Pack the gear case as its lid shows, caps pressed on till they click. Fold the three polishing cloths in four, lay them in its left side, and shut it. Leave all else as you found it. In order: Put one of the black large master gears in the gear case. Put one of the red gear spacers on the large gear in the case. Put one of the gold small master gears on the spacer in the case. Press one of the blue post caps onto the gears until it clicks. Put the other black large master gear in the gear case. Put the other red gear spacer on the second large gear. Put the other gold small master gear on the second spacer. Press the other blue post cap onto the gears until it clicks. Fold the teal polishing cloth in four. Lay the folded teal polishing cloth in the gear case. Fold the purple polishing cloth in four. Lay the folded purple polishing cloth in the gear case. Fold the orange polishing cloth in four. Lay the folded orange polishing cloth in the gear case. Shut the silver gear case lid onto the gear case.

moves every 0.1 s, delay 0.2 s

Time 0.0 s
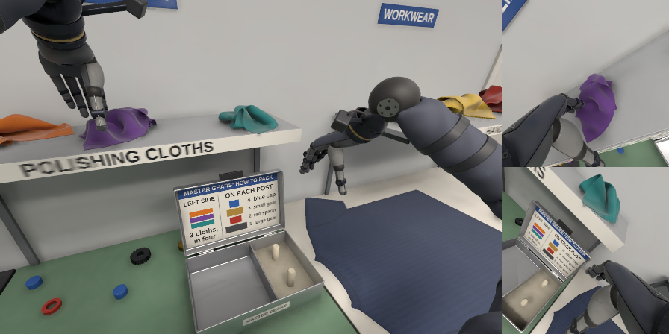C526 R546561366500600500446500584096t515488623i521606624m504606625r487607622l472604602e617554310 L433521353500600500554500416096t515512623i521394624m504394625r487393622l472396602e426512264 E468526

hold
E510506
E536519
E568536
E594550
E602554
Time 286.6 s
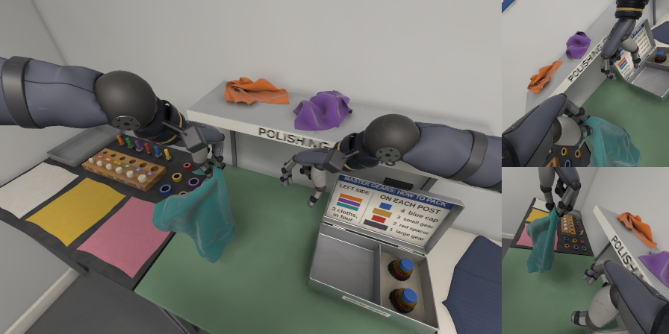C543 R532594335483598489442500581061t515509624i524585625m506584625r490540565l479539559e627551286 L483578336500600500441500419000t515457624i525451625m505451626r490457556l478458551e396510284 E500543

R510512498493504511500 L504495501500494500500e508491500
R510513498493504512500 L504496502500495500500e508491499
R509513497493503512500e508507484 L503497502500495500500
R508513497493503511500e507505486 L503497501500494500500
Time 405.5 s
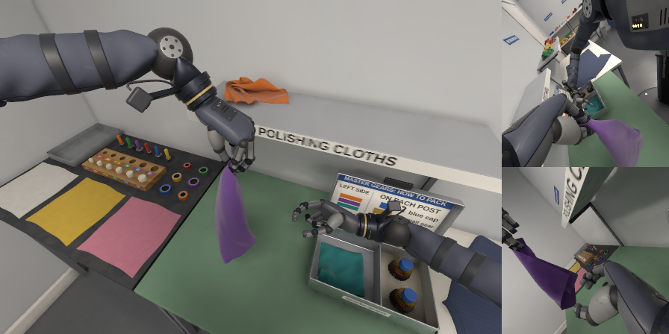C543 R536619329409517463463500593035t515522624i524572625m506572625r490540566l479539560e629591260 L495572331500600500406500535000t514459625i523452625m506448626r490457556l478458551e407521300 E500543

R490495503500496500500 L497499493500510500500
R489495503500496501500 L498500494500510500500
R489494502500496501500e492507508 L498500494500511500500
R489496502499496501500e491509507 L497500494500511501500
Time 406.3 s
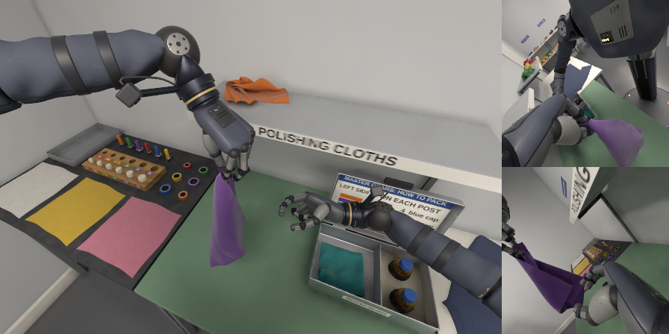C543 R528615331413514452452500588035t515522624i524572625m506572625r490540566l479539560e623597267 L493572326500600500421500561000t514459625i523452625m506448626r490457556l478458551e409524302 E500543

R489497503499497501500 L497500495499510500500
R489498502499496501500 L498500495499510500500e505499502
R489498502500496501500 L498500495500510500500
R490498501500497500500 L498500496500509500500
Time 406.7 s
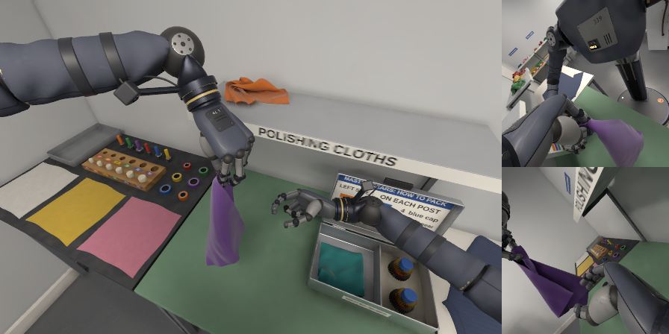C543 R523613332416512448447500585035t515522624i524572625m506572625r490540566l479539560e619599270 L492572323500600500431500573000t514459625i523452625m506448626r490457556l478458551e411525304 E500543

R491498501500498500500 L498500496500508500500
R492498501500498501500 L498500496500507500500
R494499501499498501500 L499500497500506501500
R496500501 L499500498500504501500
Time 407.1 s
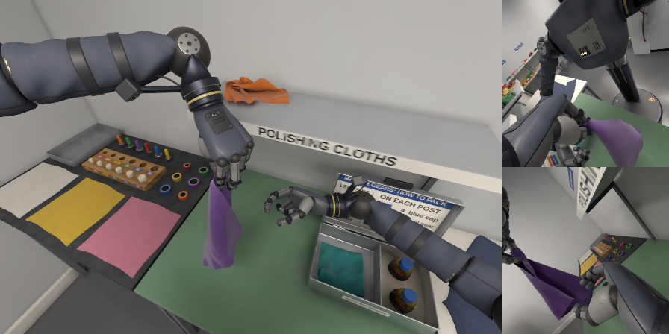C543 R519612332418511444443500582035t515522624i524572625m506572625r490540566l479539560e616600274 L491572321500600500442500581000t514459625i523452625m506448626r490457556l478458551e412525304 E500543

R497500500500499500500 L499499499500503500500
R498499500
hold
hold
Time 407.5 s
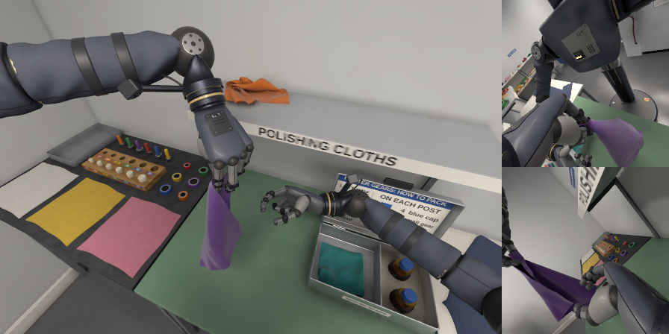C543 R517612333419510442442500581035t515522624i524572625m506572625r490540566l479539560e614601276 L490572320500600500447500585000t514459625i523452625m506448626r490457556l478458551e413525305 E500543

hold
R500500500
hold
L500500499
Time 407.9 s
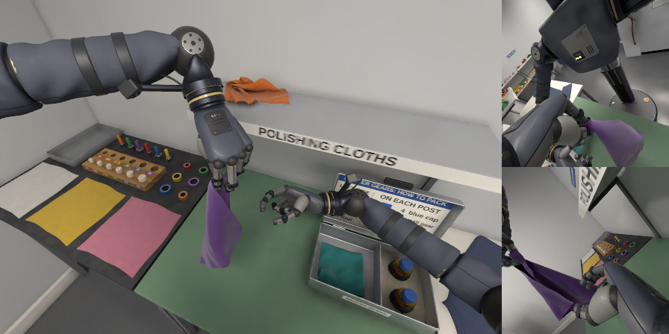C543 R516612333420510441441500581035t515522624i524572625m506572625r490540566l479539560e614601276 L490572321500600500448500585000t514459625i523452625m506448626r490457556l478458551e413525305 E500543

hold
L500500500
hold
hold
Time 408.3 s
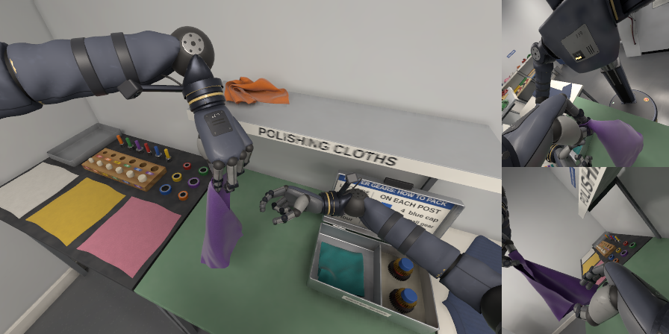C543 R516612333420510441441500581035t515522624i524572625m506572625r490540566l479539560e614601276 L490572320500600500448500585000t514459625i523452625m506448626r490457556l478458551e413525305 E500543

hold
hold
hold
hold
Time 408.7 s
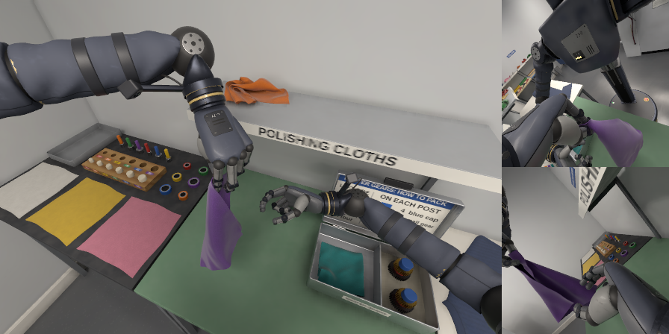C543 R516612333420510441441500581035t515522624i524572625m506572625r490540566l479539560e613601276 L490572320500600500448500585000t514459625i523452625m506448626r490457556l478458551e413525305 E500543

hold
hold
hold
hold
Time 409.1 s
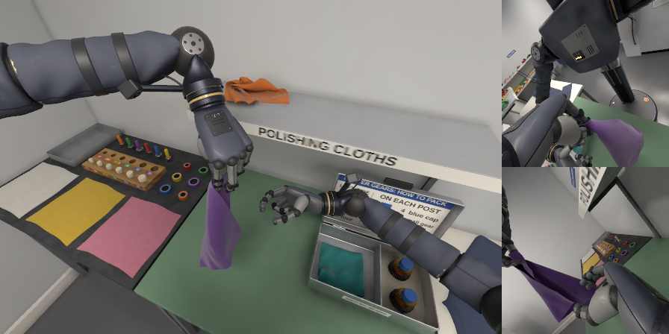C543 R516612333420510441441500581035t515522624i524572625m506572625r490540566l479539560e614601276 L490572320500600500448500585000t514459625i523452625m506448626r490457556l478458551e413525305 E500543

hold
hold
hold
hold
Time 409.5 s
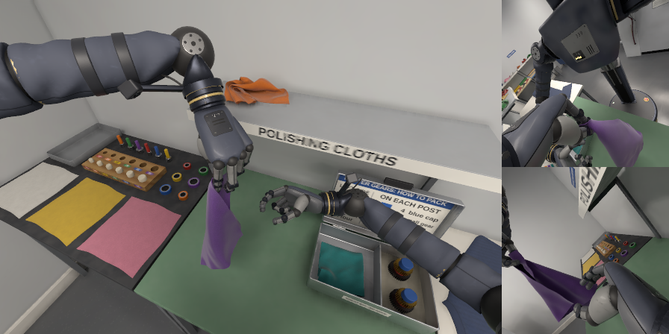C543 R516612333420510441441500581035t515522624i524572625m506572625r490540566l479539560e614601276 L490572320500600500448500585000t514459625i523452625m506448626r490457556l478458551e413525305 E500543

hold
hold
hold
hold
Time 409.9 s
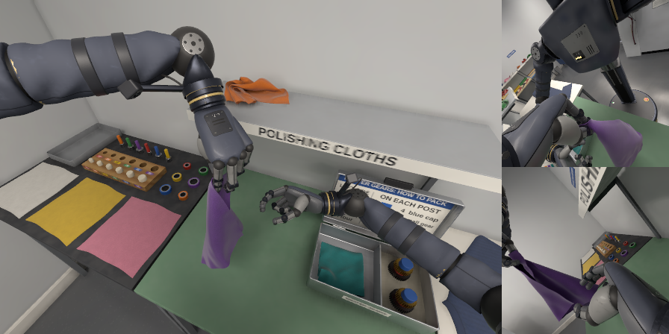C543 R516612333420510441441500581035t515522624i524572625m506572625r490540566l479539560e614601276 L490572320500600500448500585000t514459625i523452625m506448626r490457556l478458551e413525305 E500543

hold
hold
hold
hold
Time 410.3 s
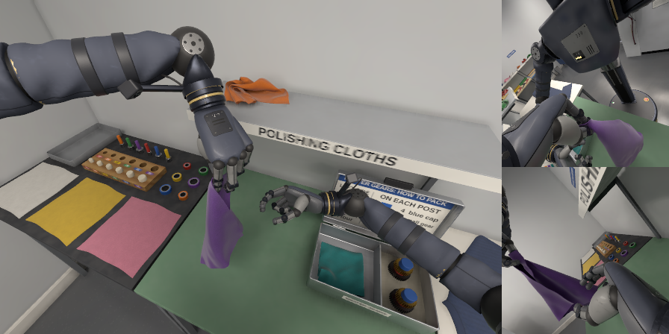C543 R516612333420510441441500581035t515522624i524572625m506572625r490540566l479539560e614601276 L490572320500600500448500585000t514459625i523452625m506448626r490457556l478458551e413525305 E500543

hold
hold
hold
hold
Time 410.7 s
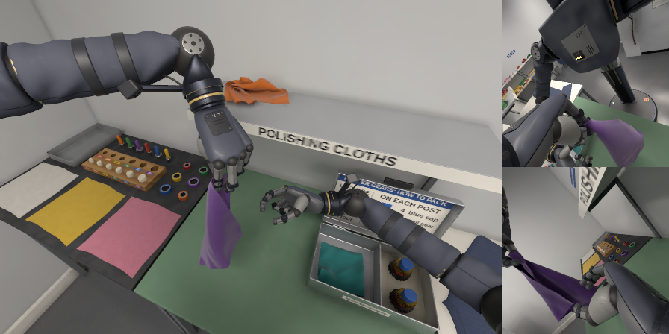C543 R516612333420510441441500581035t515522624i524572625m506572625r490540566l479539560e614601276 L490572320500600500448500585000t514459625i523452625m506448626r490457556l478458551e413525305 E500543

hold
hold
hold
hold
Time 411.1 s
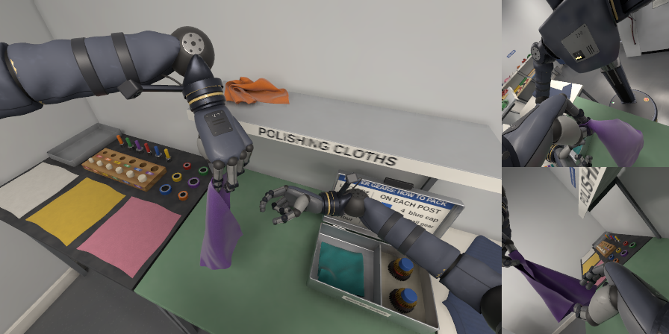C543 R516612333420510441441500581035t515522624i524572625m506572625r490540566l479539560e614601276 L490572320500600500448500585000t514459625i523452625m506448626r490457556l478458551e413525305 E500543

hold
hold
hold
hold
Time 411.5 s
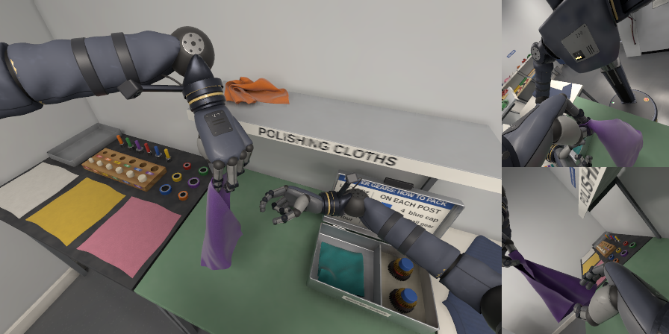C543 R516612333420510441441500581035t515522624i524572625m506572625r490540566l479539560e614601276 L490572320500600500448500585000t514459625i523452625m506448626r490457556l478458551e413525305 E500543

hold
hold
hold
hold
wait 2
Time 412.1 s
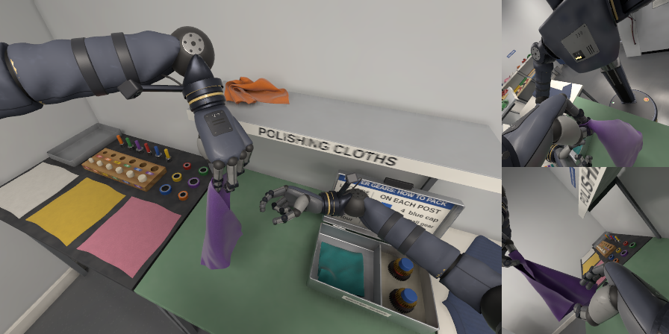C543 R516612333420510441441500581035t515522624i524572625m506572625r490540566l479539560e614601276 L490572320500600500448500585000t514459625i523452625m506448626r490457556l478458551e413525305 E500543

hold
hold
hold
hold
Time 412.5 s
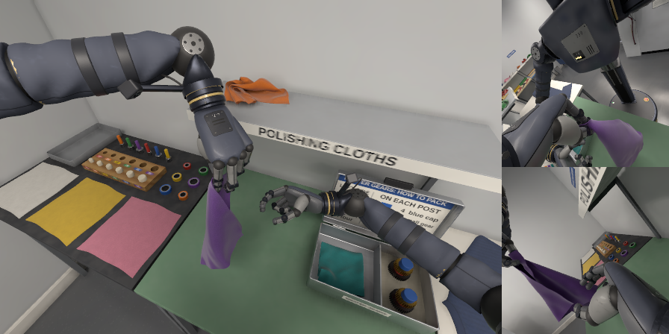C543 R516612333420510441441500581035t515522624i524572625m506572625r490540566l479539560e614601276 L490572320500600500448500585000t514459625i523452625m506448626r490457556l478458551e413525305 E500543

hold
R495500496
R490500492501501499500
R487500489
R488500489501502499500
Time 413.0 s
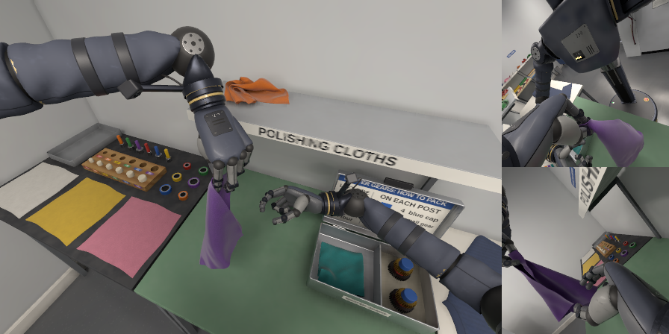C543 R516612333420510442441500581035t515522624i524572625m506572625r490540566l479539560e613601276 L490572320500600500448500585000t514459625i523452625m506448626r490457556l478458551e413525305 E500543

R488500489501502499500
R488500489501502498500
R488500488
R488501487500501499500
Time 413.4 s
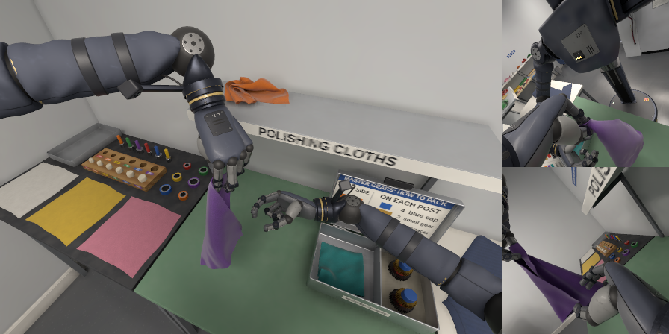C543 R511612328418512443443500582035t515522624i524572625m506572625r490540566l479539560e614602274 L490572320500600500448500585000t514459625i523452625m506448626r490457556l478458551e413525305 E500543

R489501487500501499500e503498499
R489501487501501499500e503498499
R490502487e501500498
R490502487
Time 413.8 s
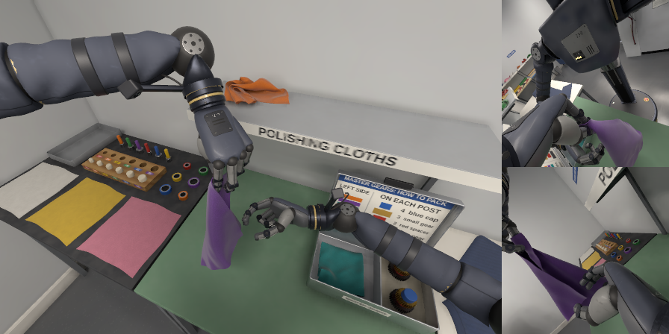C543 R505613322418514445444500583035t515522624i524572625m506572625r490540566l479539560e615602273 L490572320500600500448500585000t514459625i523452625m506448626r490457556l478458551e413525305 E500543

R490501487
R491502488
R493502490
R495501492
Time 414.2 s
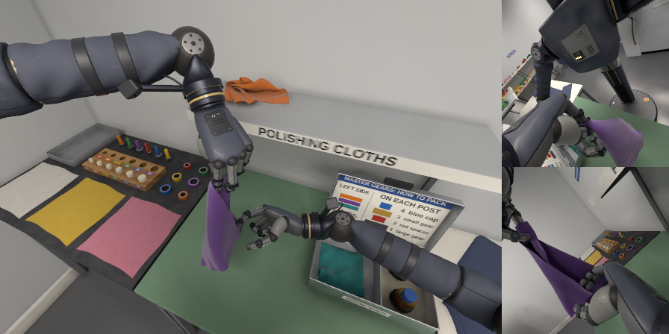C543 R501613317417515446445500584035t515522624i524572625m506572625r490540566l479539560e615602272 L490572320500600500448500585000t514459625i523452625m506448626r490457556l478458551e413525305 E500543

R497500495
hold
hold
hold
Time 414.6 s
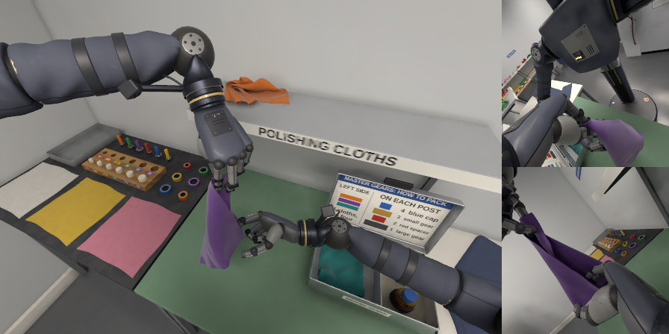C543 R498614313417515446445500583035t515522624i524572625m506572625r490540566l479539560e615603272 L490572320500600500448500585000t514459625i523452625m506448626r490457556l478458551e413525305 E500543

hold
hold
hold
hold
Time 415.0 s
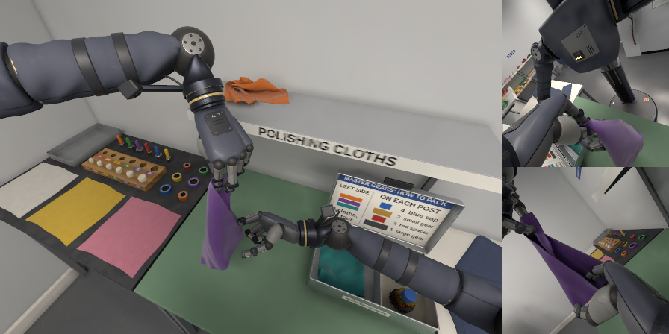C543 R498614313418515446445500583035t515522624i524572625m506572625r490540566l479539560e615603272 L490572320500600500448500585000t514459625i523452625m506448626r490457556l478458551e413525305 E500543

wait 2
Rt500501500i500499500m500499500
R499500501t500505500i500495500m500495500
R498500502i500495500m500495500
R497500503t500505500i500495500m500495500
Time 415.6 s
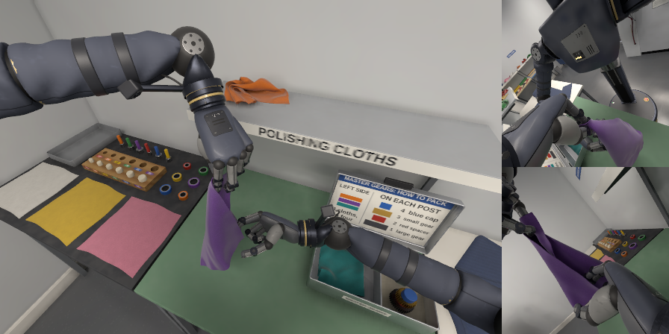C543 R498614313418515446445500583035t515522624i524571625m506572625r490540566l479539560e615603272 L490572320500600500448500585000t514459625i523452625m506448626r490457556l478458551e413525305 E500543

Rt500504500i500494500m500495500
R498500502t500504500i500495500m500495500
R498499502t499504500i500494500m500495500
R498499502t499504500i500494500m500495500
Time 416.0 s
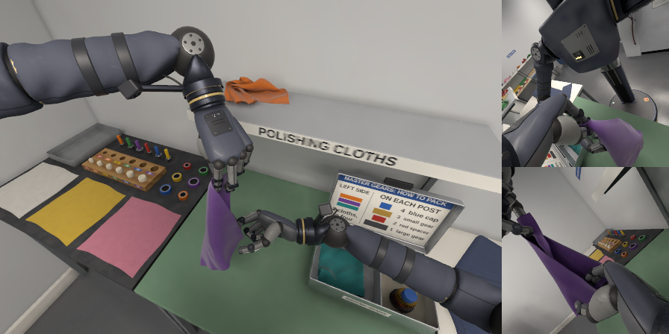C543 R497614314418515446445500583022t516528624i524565626m506565625r490540566l479539560e614603273 L490572320500600500448500585000t514459625i523452625m506448626r490457556l478458551e413525305 E500543

R498500502t500504500i500494500m500495500
Rt500504500i500494500m500494500
Rt500504500i500494500m500494500
Rt500504500i500494500m500494500
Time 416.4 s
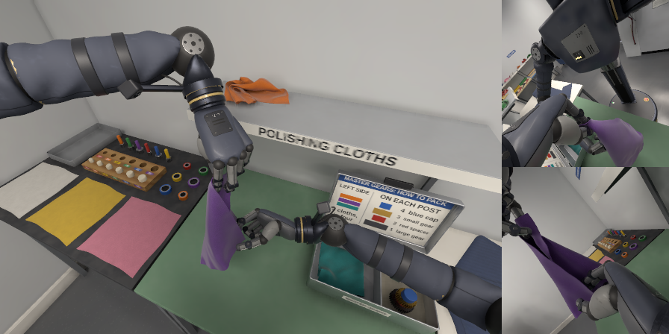C543 R496614315418515446445500583011t515533624i524558626m506559626r490540566l479539560e613603274 L490572320500600500448500585000t514459625i523452625m506448626r490457556l478458551e413525305 E500543

Rt500504500i500493499m500494500
Rt500505500i500494498m500494499
Rt500505500m500495500
Rt500506499m500496499
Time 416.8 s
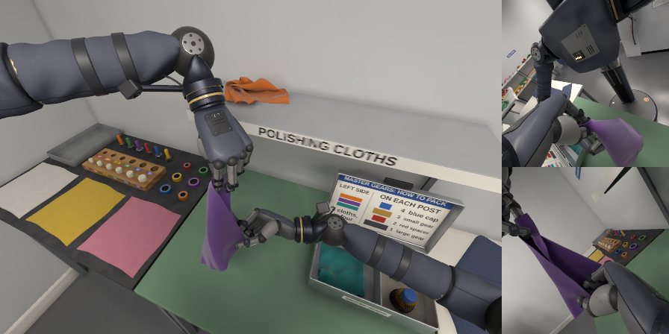C543 R496614315418515446445500583000t515537624i524551626m506552626r490540566l479539560e613603274 L490572320500600500448500585000t514459625i523452625m506448626r490457556l478458551e413525305 E500543

Rt500507498i498498500m499496498
Rt502518493i497493497m499490494r500500498l500500498
Rt503528488i495488495m498486492r500500497l501500497
Rt504532486i495487494m497484491r500500497
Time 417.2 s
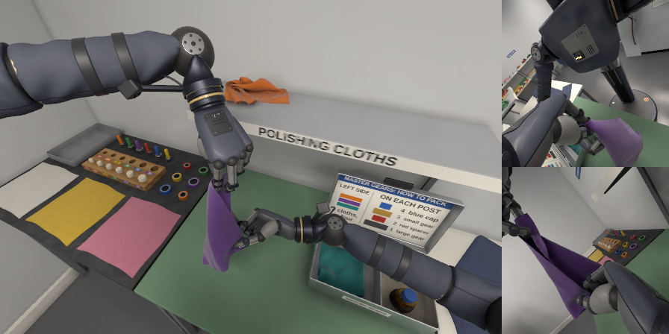C543 R496614315418515446445500583000t515538625i525549625m507550627r490540566l479539560e613603274 L490572320500600500448500585000t514459625i523452625m506448626r490457556l478458551e413525305 E500543

Rt503532485r500500497l501501497
Rr500500497
Rm497485491r500500497l500500498
Rr500500497l500500498
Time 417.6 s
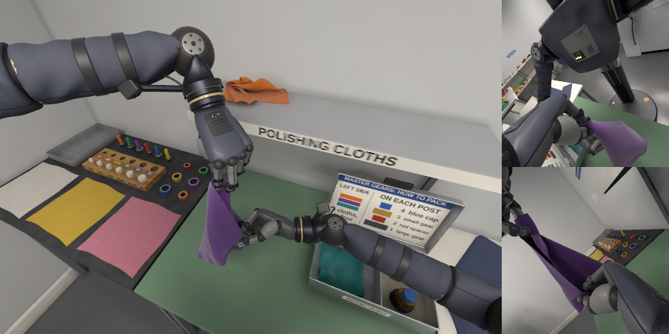C543 R496614315418515446445500583000t516539625i526546624m507549626r490540563l479539557e613603274 L490572320500600500448500585000t514459625i523452625m506448626r490457556l478458551e413525305 E500543

Rl500500498
Rr500501497l500501498
Rl500501498
R502500502501500499500 L499500500500497500500
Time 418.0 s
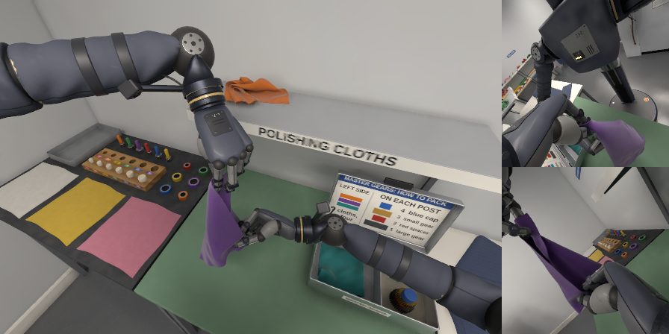C543 R496614315418515446445500583000t516539625i526546624m507549626r490540559l479540554e613603274 L490572320500600500448500585000t514459625i523452625m506448626r490457556l478458551e413525305 E500543

R505500503501500498500r499501498l500501499 L498500501500494500500
R506500504502499497500l500501499 L497500501500492500500
R507500505502498497500 L497501501500491500500
R509501506502498496500r500501499 L496501502500489500500e489496492
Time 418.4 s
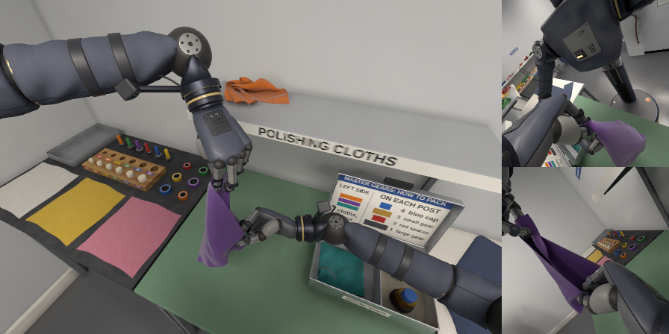C543 R497614316418517446445500583000t516539625i526546624m507549626r490541557l478541552e614602274 L490572321500600500444500583000t514459625i523452625m506448626r490457556l478458551e412525304 E500543

R511500506503498496500 L495502502500486500500
R511500506504498496500 L495502502500485500500
R510500505503497496500r500501500 L495502502501485500500
R510499505503497495500 L495502502501485500500
